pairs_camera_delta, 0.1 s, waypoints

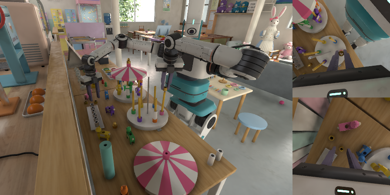R -354 1 1030, -2 87 49, 64 -36 67, 47. L 104 -59 826, -4 71 70, 100 -2 8, 20. Base. Camera 549, 2 -88 -48

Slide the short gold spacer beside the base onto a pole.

R: position x=+1 y=+6 z=+3 rotation rx=-0.2 ry=-0.4 rz=+0.2 | L: position x=-1 y=+17 z=+11 rotation rx=-0.3 ry=-0.5 rz=-0.2 grip=-20 | base forward=+0 left=+0 turn_left=+0.0
